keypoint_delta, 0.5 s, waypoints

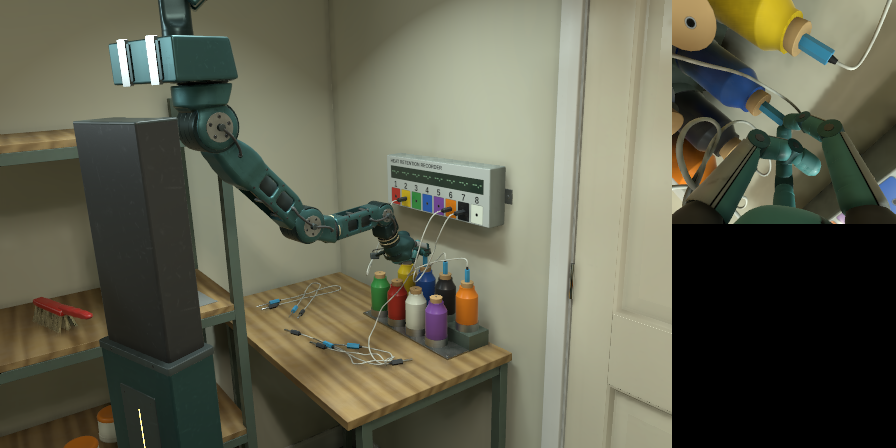R 237 529 1641, 69 42 58, 33 -91 27, 14, tips 0 29 106, 7 4 151, -8 4 151. Base. Camera 755, -1 25 97, 100 5 0

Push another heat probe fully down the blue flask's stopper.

R501497502499499500496508498t500500501i491495492m509495493 B500500500
